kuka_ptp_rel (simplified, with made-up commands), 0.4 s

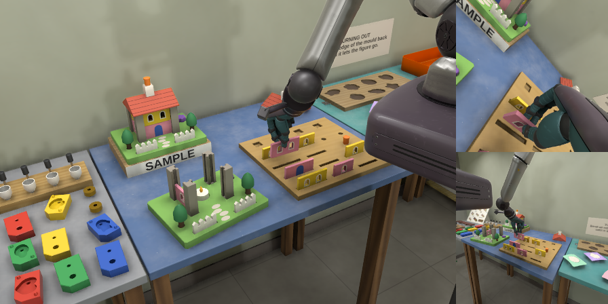R joints 28 69 33 118 39 -55 -53, 484 -23 79, -4 -17 -99, 97 -24 0, 4, tips 15 36 125, 24 55 126, 6 55 126, -9 40 60, -21 40 54. Torso joints 860. Base. Camera -181 748 671, 64 -56 -52, -67 -74 -4

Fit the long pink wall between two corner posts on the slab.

PTP_REL {A1 -7.62, A2 -5.42, A3 6.19, A4 -2.66, A5 14.23, A6 -0.71, A7 -7.09}
GRIP(0.0)
SET_ring({ring_x -0.9, ring_y 1.0, ring_z -0.5})
SET_little({little_x -0.2, little_y 1.3, little_z -1.2})
